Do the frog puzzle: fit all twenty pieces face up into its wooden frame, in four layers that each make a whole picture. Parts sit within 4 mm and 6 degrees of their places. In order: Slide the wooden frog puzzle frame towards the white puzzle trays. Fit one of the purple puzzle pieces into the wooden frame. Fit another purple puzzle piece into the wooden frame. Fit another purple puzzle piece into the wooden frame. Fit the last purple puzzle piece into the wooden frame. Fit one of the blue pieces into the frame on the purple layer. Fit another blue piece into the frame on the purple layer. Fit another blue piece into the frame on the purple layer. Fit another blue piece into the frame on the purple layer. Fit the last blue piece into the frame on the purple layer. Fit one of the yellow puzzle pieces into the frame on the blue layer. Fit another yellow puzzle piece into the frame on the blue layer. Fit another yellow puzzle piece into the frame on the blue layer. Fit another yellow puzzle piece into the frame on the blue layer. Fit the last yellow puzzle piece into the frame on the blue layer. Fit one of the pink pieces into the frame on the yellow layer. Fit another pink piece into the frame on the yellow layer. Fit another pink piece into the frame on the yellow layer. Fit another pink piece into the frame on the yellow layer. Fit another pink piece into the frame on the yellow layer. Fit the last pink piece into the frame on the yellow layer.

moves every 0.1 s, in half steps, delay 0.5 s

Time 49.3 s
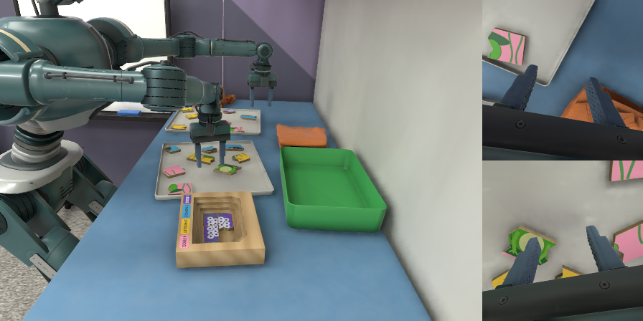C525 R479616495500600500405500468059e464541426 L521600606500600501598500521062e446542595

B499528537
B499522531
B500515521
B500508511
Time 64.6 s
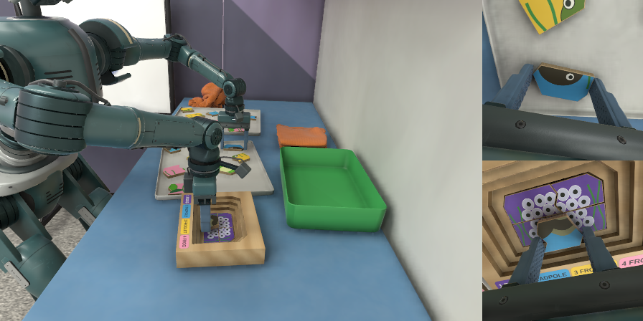C525 R481619421500600501508501400049e437539364 L497624545501600500400501503072e440543586

hold
hold
R500500500500500500510
R500498500500500500505
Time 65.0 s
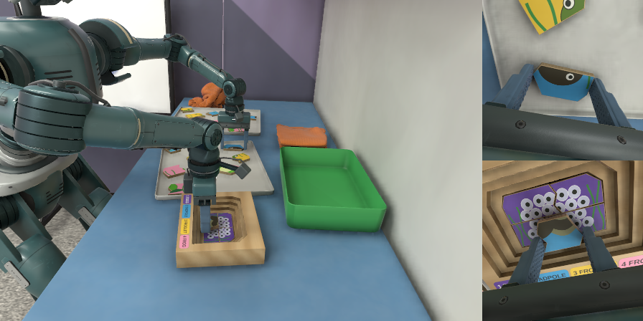C525 R481619420500600501508501400049e437540364 L497624545501600500400501503072e440543586

hold
hold
R500496500 L500492500
R500486500 L500480500
R496476499500490500500 L499466485500506500500
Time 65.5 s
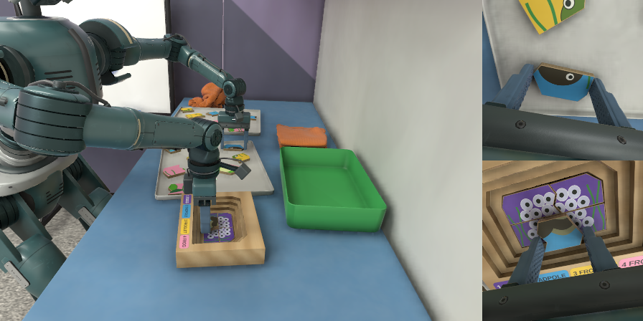C525 R481619420500600501508501400059e437540364 L497624545501600500400501503072e440543586

R489472497500470500500e493476492 L500460460502514499500
R480474496500446500500 L499460431502524499500
R472480497501424502500 L497466406501534497500
R467486496501410502500 L497474392499540498500e558504464
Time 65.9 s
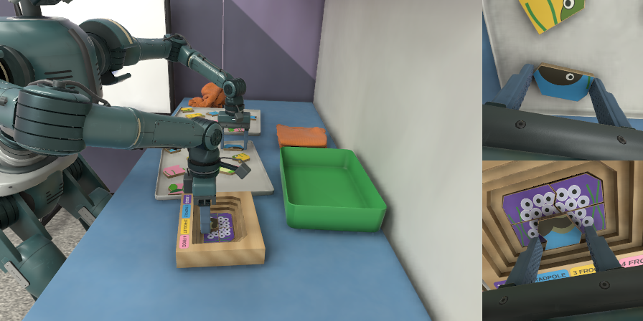C525 R481618420500600501508501400054e437539364 L497623545501600500400501503072e439543587

R465490495500404500500 L497478385499540498500e567504453
R465494495500404500503 L497482385501540497500e569506446
R463496495500402500500 L496484384501540497500e570510437
R463498495500402500500 L498486383499542498500e570506429
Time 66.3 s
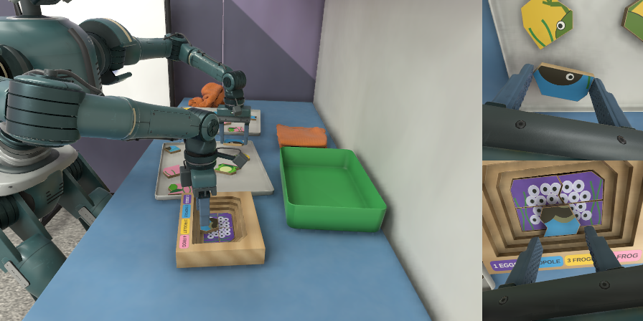C525 R478613420500600501536501407054e435535361 L497615535501600501401501516072e444543584

R463498495500402500500 L496488384499542498500e567502422
R465498495498404501500 L496490384501540497500
R465500495498402501500 L496492384501540497500
R465504495500402500500 L497494385501540497500
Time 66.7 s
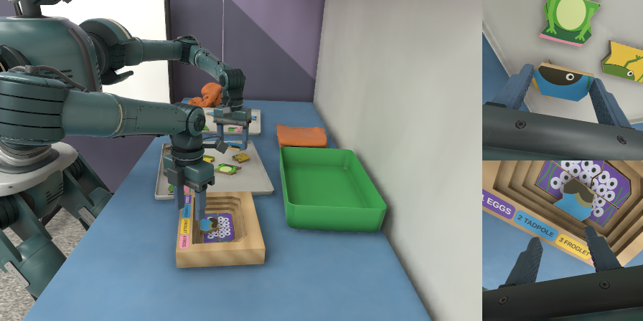C525 R471611419499600501587501451057e432534357 L496610511503600501411502545072e459544572

R465504495501404502500e487494487 L496496384501542497500
R465506497501404502500e487492487 L496496384502542499500
R465506497500402500500e487498487 L496498384502542499500
R463508495500402500500e487498487 L496502384501540497500
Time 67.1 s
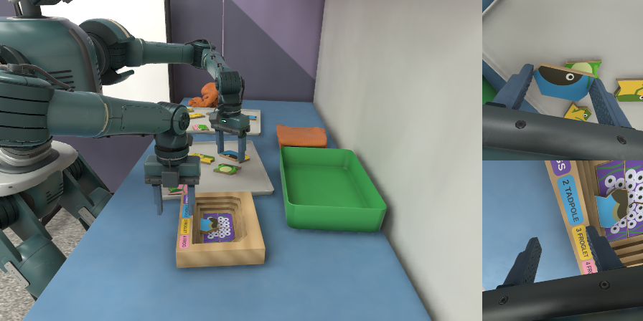C525 R463611418499600500598501520057e429533354 L496608486505600501428503569072e473545554

R463510495500404500500 L496504384501540497500
R467514496500408500500 L497512394501538497500
R470516497500416500500 L498516408501532497500
R476518497500434500500 L499520431499524498500
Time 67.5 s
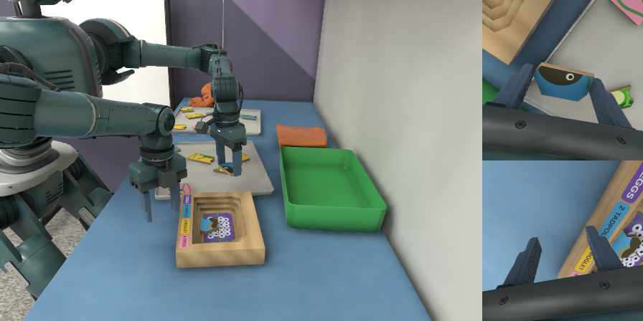C525 R455612417499600500561500579057e426532351 L495607461506600501453502588072e481546531

R484520497500456500500 L499522458500514500500
R491518499500474500500 L500518481500506500500
L500508494
hold
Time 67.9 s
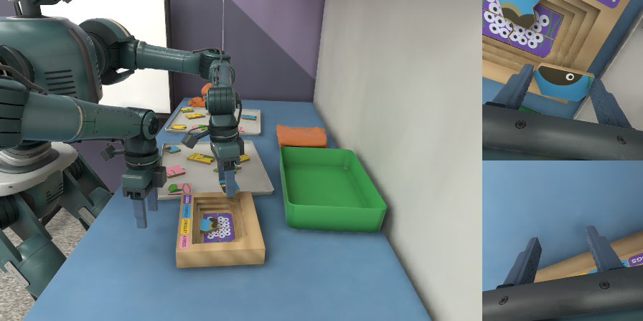C525 R448614416500600500496500600057e424533349 L495608438508600501480501598072e481547509

hold
R500500500 L499518503500502500500
L497534503
L497534503
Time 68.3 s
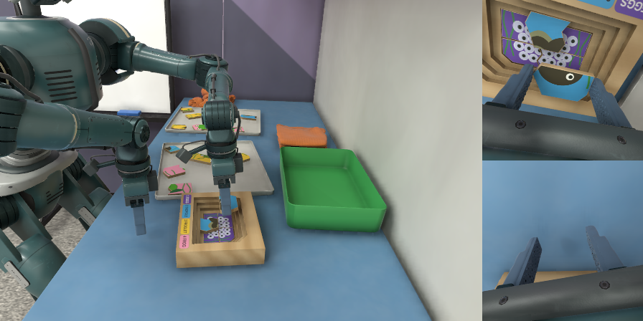C525 R445618415500600500467500594057e424534349 L494612429508600501489500599072e480549503

L498520501
L498510501
L499504503499500503500
L499502503500500506500
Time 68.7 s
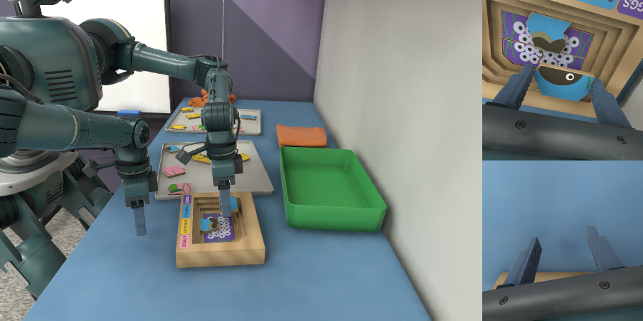C525 R445618415500600500467500595057e424534349 L494615430508600501490500599072e480551503

L499502503499500509500
L498502501499500509500
L501502502500500506500
L502500499501500504500
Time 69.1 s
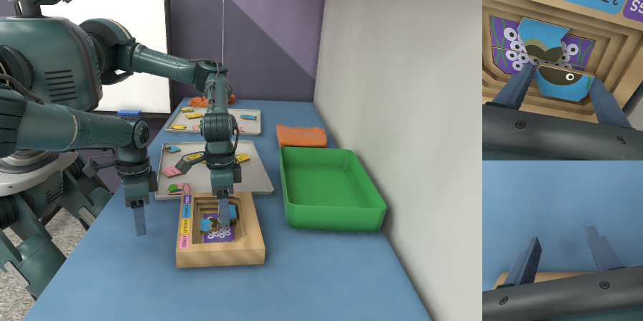C525 R445618415500600500468500595057e424534349 L494619430508600501490500599072e480553503

L503500501
hold
hold
L501500502500500500510
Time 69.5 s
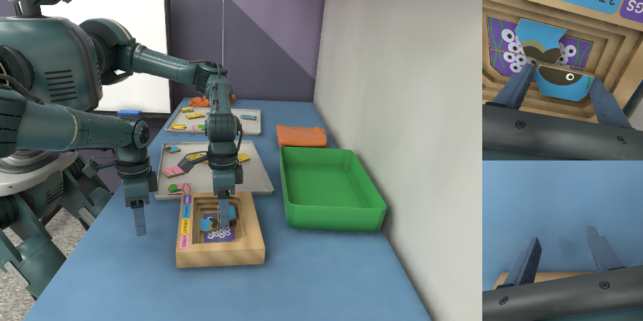C525 R445618415500600500468500595057e424534349 L494619430502600500490501599072e480554503

L501500502500500500504
hold
L500498500
R500496500 L500494500
